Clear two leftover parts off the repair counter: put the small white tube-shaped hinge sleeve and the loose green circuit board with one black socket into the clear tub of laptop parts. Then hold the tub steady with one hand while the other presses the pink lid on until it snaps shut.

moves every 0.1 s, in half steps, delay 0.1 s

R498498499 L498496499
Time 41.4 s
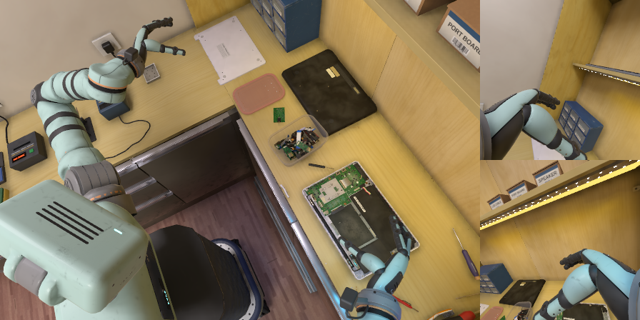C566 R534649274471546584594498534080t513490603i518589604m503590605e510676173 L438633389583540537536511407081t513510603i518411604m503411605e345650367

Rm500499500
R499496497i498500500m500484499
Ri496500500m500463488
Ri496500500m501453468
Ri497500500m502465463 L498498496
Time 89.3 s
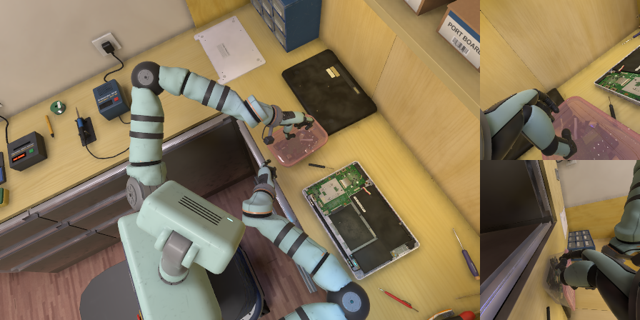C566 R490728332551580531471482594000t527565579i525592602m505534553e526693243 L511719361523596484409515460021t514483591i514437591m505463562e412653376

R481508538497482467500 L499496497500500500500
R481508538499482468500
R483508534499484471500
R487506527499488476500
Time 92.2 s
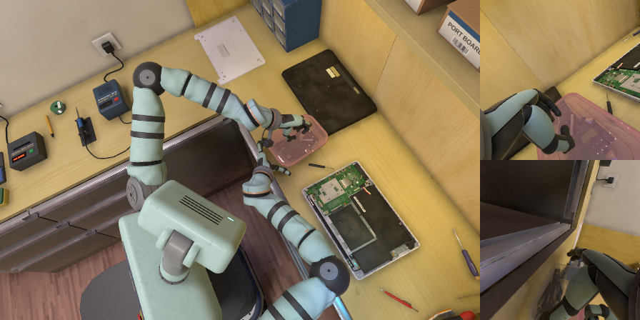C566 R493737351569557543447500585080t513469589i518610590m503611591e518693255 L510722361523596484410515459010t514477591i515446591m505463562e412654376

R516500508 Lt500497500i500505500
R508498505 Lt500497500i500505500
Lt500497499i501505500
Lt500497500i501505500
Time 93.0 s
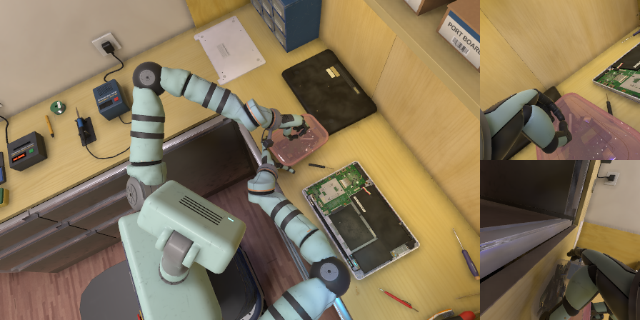C566 R496737352570557543447500585080t513469589i518610590m503611591e518693255 L510722361523596484410515459000t515470591i516457592m505463562e412654376

Ri500494504 Lt500495500
Ri500495504m500496504 Lt500495500
Rm500496504 Lt500498498i500503498
Ri500496503m500495504 Lt500498498m500500498
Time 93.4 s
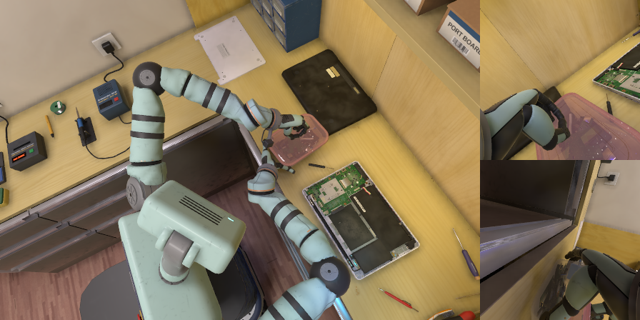C566 R496737352570557543447500585080t513469589i518603595m503605596e518693255 L510722361523596484410515459000t515466591i516457592m505463562e412654376

Ri500495503m500494503 Li501504498m500500497
Ri500495503m500494503
Ri500496503m500495503 Lm500500497
Ri500497502m500496503
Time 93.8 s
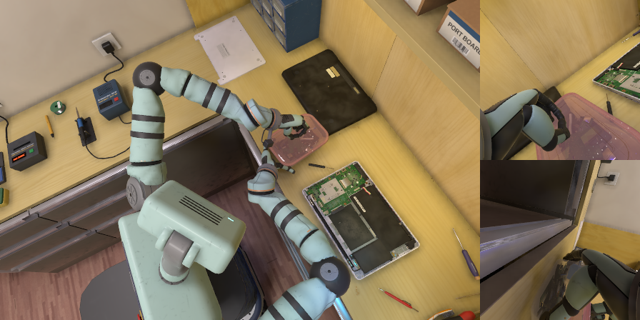C566 R496737352570557543447500585080t513469589i518598599m503599600e518693255 L510722361523596484410515459000t514467591i516458592m506463559e412654376

Ri500496502m500501499
Ri500495503 Lt500498499i500502499
hold
Rt500502502i500501500m500499501
Rt500504504i500499500m500497502
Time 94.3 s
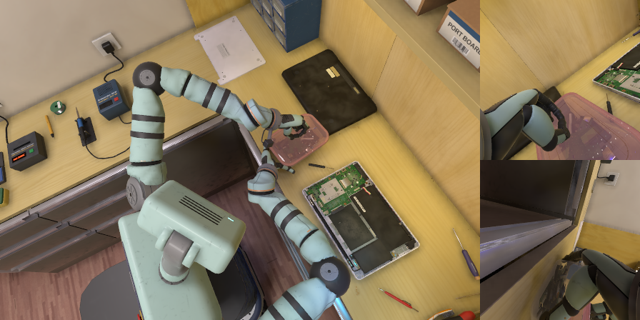C566 R496737352569557543447500585080t513469589i518594602m503599599e518693255 L510722361523596484410515459000t514467591i516458592m506463558e412654376

Rt500505504i500497500
Rm500497501 Lt501499499i501501499
Rt499504503i500496501m500496501
hold
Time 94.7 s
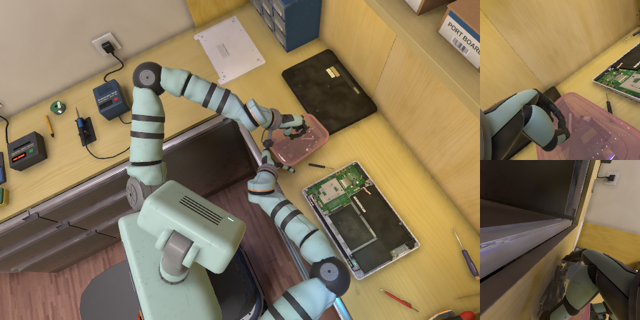C566 R496737352569557543447500585080t514472592i518593601m503597601e518693255 L510722361523596484410515459000t514467591i516458592m506463558e412654376

hold
Rt499502501m500497501 L501506498t500498499
Ri500497502 L503514499500498500500
L502514501
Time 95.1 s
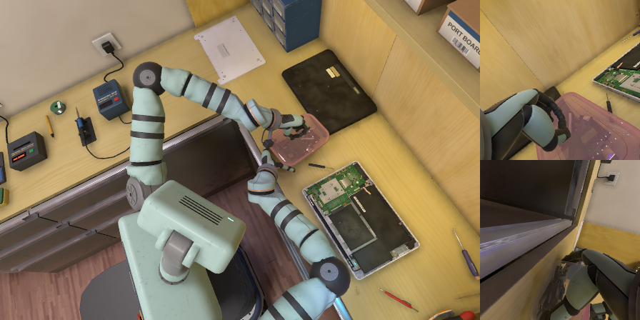C566 R496737352569557543447500585080t514474594i518591602m503595601e518693255 L510723361523596484410515459000t515467590i517458592m506463558e412654376

Rt499502501m500497501 L500510500i500502499
Rt499504503i500497501 L498508499
Rm500498501 L498510499t500497499i500503498
Rt500504502i500497501m500497501 L498514499t501494497i501506495m500500499
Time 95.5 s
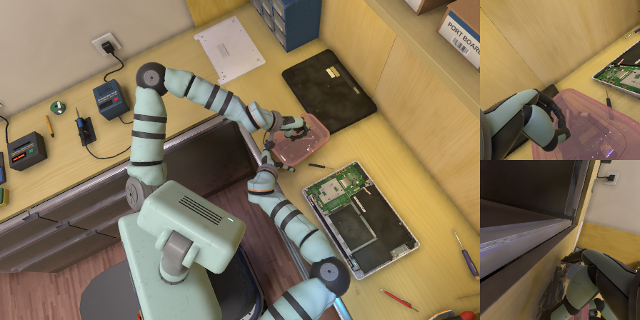C566 R495737352570557543447500585080t513475595i518590603m503594602e518693255 L510726361524596484410515459000t515466589i517458592m506463558e414655376

Rt500504502i500496502m500496502 L500516500t501493496i502508494m500500498
Rt500504502m500496502 L500516500500498500500t501493497i502508495m500500497
Rt500504502i500495502m500495502
Rt500504502i500494502m500494502 Lt501494497i502507496m500500498
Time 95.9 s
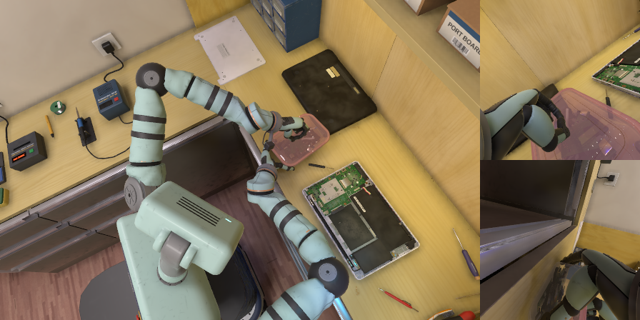C566 R495737352570557543447500585080t513480598i518589604m503593603e518693255 L510726361524596484410515458000t515466588i516457590m506463556e415655376

Ri500494502 Lm500499498
Rt499502501i500495501m500496501 L501510498
Rt499501500i500499500m500499500 L501494498t500502501i501499499m500500501
Rt501499499i500501499m500501499 L500472500t498515503i498484502m500502504
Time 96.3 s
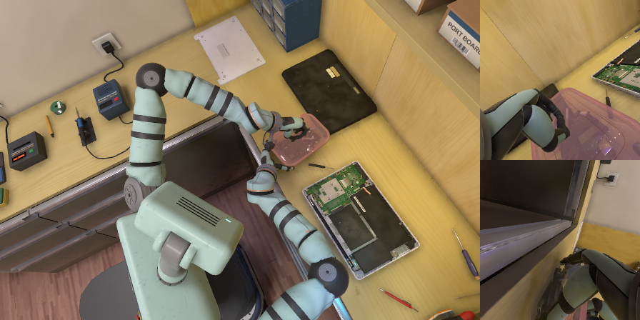C566 R495737352569557544447500585080t513482599i518588605m503592604e518693255 L510726361524596484410515458000t515466588i516457590m506462553e415655376

Rt503498499i500502499m500502499 L497448501t497524503i497476502m500501508
Rt501497498i500502499m500502499 L492434502t498521501i497477501m500500508
Rt498497498i500503499m500502499 L478434512
Rt498494496i500508496m500507495 L466436523i499495499
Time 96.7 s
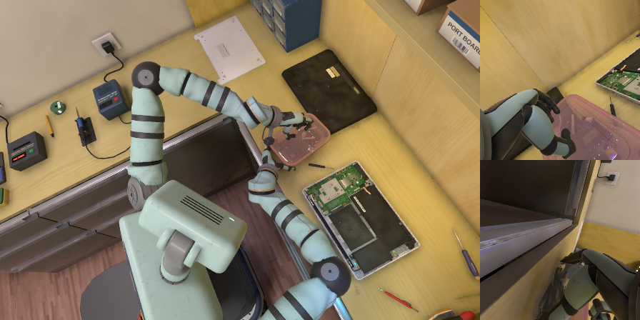C566 R496737352569557543447500585080t514480598i518590603m503594603e518693255 L510718362524596484411515458024t513486591i514436592m506464561e410653376

Rt500490492i500515490m500510492 L455436533
R498498496t501492494i500514490m501513490 L450436537
R483492486i500512490m501510492 L448438536i500501500
R467484477t500498498 L450440534
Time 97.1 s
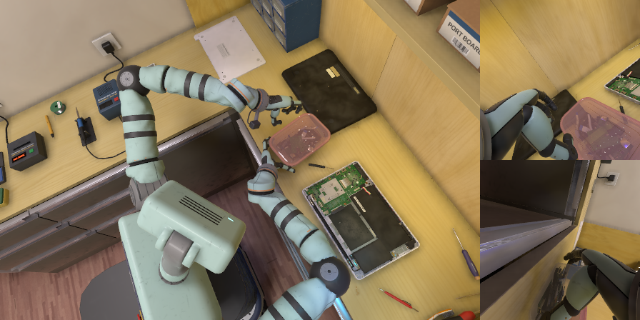C566 R495737352570557543447500585080t513470591i518603595m503605595e518693255 L501704369525596484411516458030t513490591i513431591m506463563e396660380

R459480471 L458450528t500499500
R458474469e499488502 L471464519i500501500
R471458464e503474495 L485480509
R482442462e510464488
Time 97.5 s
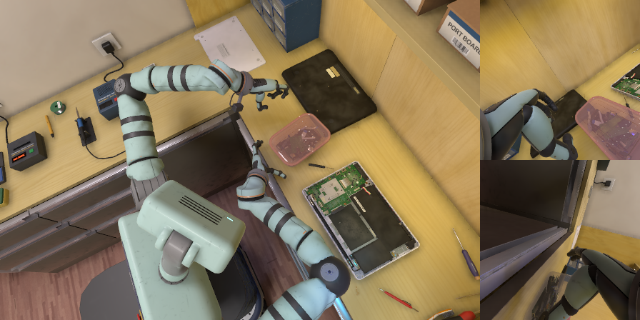C566 R488734347569557544447500585080t513469589i518610589m504610591e518692255 L493695375525596484411516458030t513489591i513432591m506463563e388671383

R490430463e514454483
R497428467
R501436472 L498496499500502500500
R500452478
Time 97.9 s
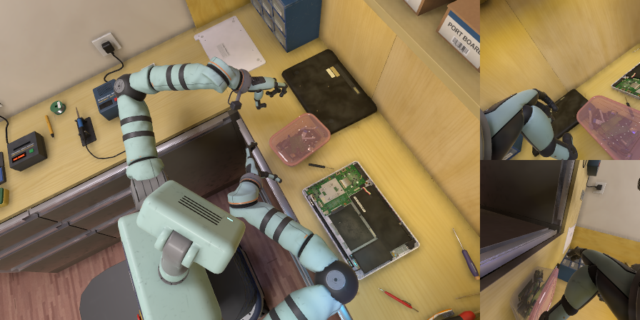C566 R485720339569557544447500585080t513469589i518610589m504610591e520682251 L492694376524596484411515458029t513489591i513432591m506463563e388671383

R499472487
hold
hold
hold
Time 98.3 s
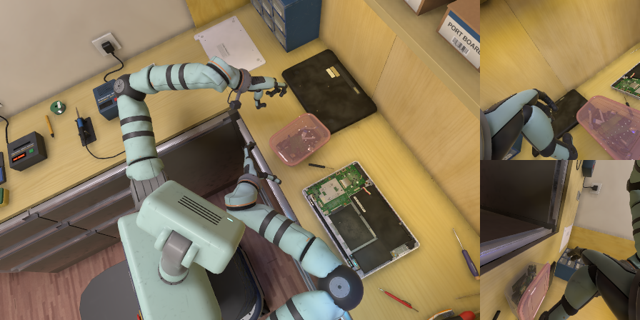C566 R485713336569557543447500585080t513469589i518610589m504610591e521678249 L492694376524596484410515459029t513489591i513432591m506463563e388671383

hold
hold
L498496496
hold
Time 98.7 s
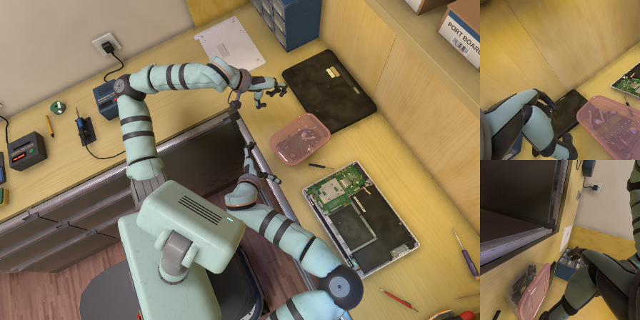C566 R485714336570557543447500585080t513469589i518610589m504610591e521678249 L492694376524596484410515459029t513489591i513432591m506463563e388671383

hold
hold
hold
hold
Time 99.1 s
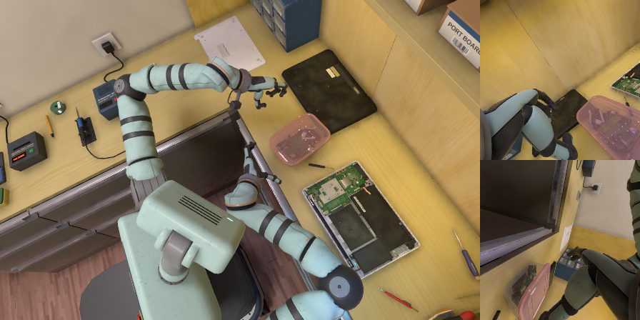C566 R485714336570557543447500585080t513469589i518610589m504610591e521678249 L492694376524596484410515459029t513489591i513432591m506463563e388671383

done
